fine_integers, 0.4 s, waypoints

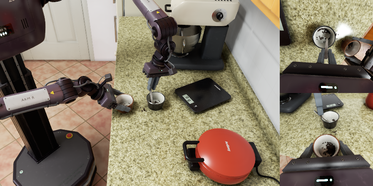R 452 226 35, 43 66 -62, 84 -54 0, 83. L 510 342 78, -11 -18 -98, -40 -89 21, 11. Camera 962 -299 762, -46 57 -68, 77 64 2
45239,22618,3496,-21959,-11950,-10708,8292,51015,34150,7819,28723,-6183,-968,1120

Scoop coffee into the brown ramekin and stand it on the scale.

45232,22601,3523,-21941,-11938,-10723,7000,50796,33395,7741,29092,-2952,-459,16
